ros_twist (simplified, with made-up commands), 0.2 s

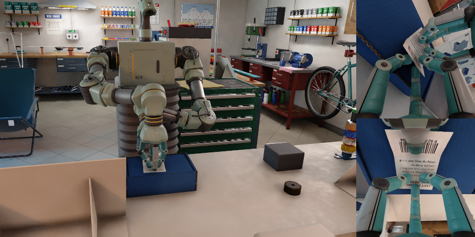R 607 -38 942, 2 0 -100, 51 86 1, 15, tips 0 -16 147, 13 8 147, -13 7 146. L 527 -37 948, 86 1 -51, 51 0 86, 14, tips 0 15 147, 13 -8 147, -13 -8 146. Base. Camera 1484 -155 1393, -93 21 -30, 21 98 2

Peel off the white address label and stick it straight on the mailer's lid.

right_twist: {linear: {x: 0.000, y: 0.000, z: 0.000}, angular: {x: 0.00, y: 0.00, z: 0.00}}
right_gripper: {position: 0.023}
right_thumb: {thumb_x: 0.000, thumb_y: 0.000, thumb_z: 0.000}
right_index: {index_x: 0.000, index_y: 0.000, index_z: 0.000}
right_middle: {middle_x: -0.004, middle_y: 0.001, middle_z: -0.005}
left_twist: {linear: {x: -0.049, y: 0.002, z: 0.001}, angular: {x: 0.02, y: -0.06, z: 0.00}}
left_gripper: {position: 0.015}
left_thumb: {thumb_x: 0.000, thumb_y: 0.000, thumb_z: 0.000}
left_index: {index_x: 0.000, index_y: 0.000, index_z: 0.000}
left_middle: {middle_x: 0.000, middle_y: 0.000, middle_z: 0.000}
cmd_vel: {linear: {x: 0.000, y: 0.000}, angular: {z: 0.00}}
